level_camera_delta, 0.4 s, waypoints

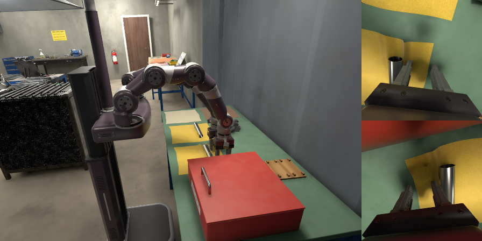R 193 618 901, 0 100 0, -99 0 -13, 48. L 178 618 1016, 0 100 0, 99 0 13, 48. Base. Camera 631, -2 40 92, 100 4 0

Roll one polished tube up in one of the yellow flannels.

R510501501500500500499 L509502502500500500499 B500500500
